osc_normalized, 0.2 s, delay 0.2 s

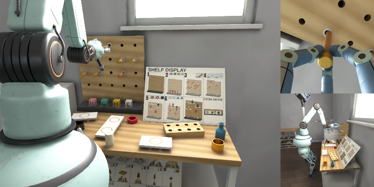R 603 49 378, 100 -5 -2, 5 99 9, 9, tips 0 -14 146, 10 6 146, -10 6 146. Base. Camera -424 -311 502, 93 15 -33, 15 -99 -2

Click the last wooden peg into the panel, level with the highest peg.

[0.000, 0.000, 0.000, 0.000, 0.000, 0.000, 0.72, 0.000, 0.000, 0.000, 0.000, 0.000, 0.000, 0.000, 0.000, 0.000, 0.000, 0.000, 0.000]
